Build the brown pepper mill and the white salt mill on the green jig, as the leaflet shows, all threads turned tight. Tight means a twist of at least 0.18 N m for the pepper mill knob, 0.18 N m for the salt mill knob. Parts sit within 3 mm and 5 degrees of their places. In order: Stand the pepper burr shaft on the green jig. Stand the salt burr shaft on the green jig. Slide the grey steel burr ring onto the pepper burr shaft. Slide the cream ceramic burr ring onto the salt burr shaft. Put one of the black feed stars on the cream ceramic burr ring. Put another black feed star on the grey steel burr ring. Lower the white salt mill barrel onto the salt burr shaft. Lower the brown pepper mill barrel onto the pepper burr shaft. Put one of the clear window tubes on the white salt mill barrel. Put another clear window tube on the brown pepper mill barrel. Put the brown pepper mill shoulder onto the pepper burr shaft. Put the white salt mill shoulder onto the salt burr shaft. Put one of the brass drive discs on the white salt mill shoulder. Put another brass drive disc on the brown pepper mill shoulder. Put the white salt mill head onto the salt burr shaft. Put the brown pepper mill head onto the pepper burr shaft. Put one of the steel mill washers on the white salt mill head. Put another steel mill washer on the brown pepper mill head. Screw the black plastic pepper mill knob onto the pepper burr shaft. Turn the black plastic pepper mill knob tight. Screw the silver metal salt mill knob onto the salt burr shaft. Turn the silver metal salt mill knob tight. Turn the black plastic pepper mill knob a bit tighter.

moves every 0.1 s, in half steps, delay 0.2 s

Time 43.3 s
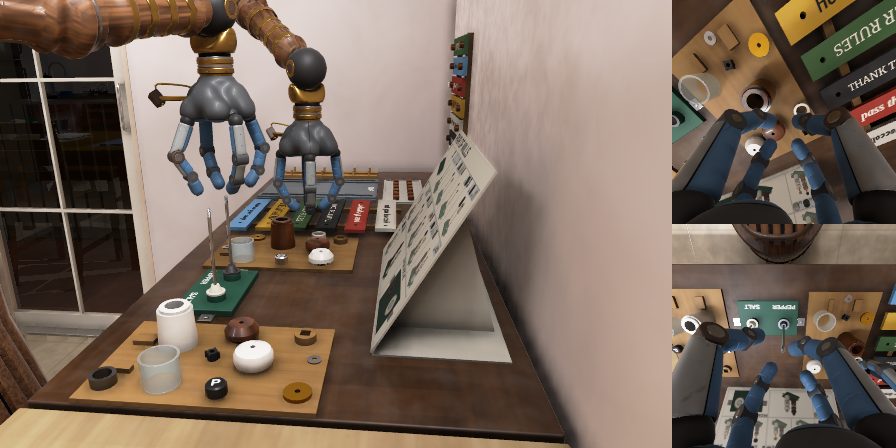C517 R451545469500600499578500563080t500450679i522500679m500550679r473500679e403479376 L486570519499600499489501599039t500529679i529500679m500471679r471500679e425447587

L505528516502504499500
R496498498
L499500498
hold
hold
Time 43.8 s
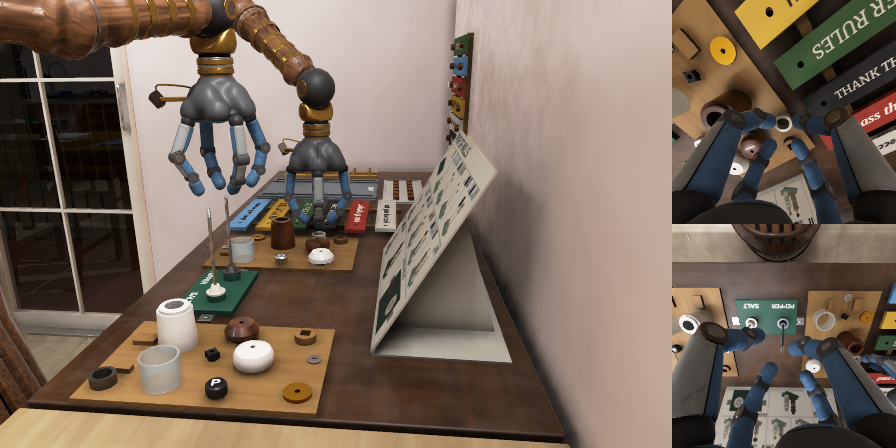C517 R451545468500600500578500563080t500450679i522500679m500550679r473500679e403480376 L489578526500600499494500600039t500529679i529500679m500471679r471500679e424452586

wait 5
R497500495 L497496495
L496496493
hold
R496498498
hold
